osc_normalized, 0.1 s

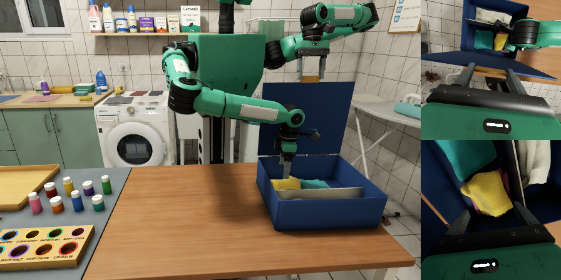R 529 64 928, -1 0 -100, 90 -44 0, 97. L 450 186 1253, 23 -6 -97, -26 -97 0, 70. Base. Camera 1227 -449 1391, -88 28 -39, 30 95 0

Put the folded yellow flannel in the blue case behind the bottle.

[0.007, 0.025, 0.002, -0.001, 0.001, -0.104, -0.67, 0.000, 0.000, 0.000, 0.000, 0.000, 0.000, -0.17, 0.000, 0.000, 0.000]
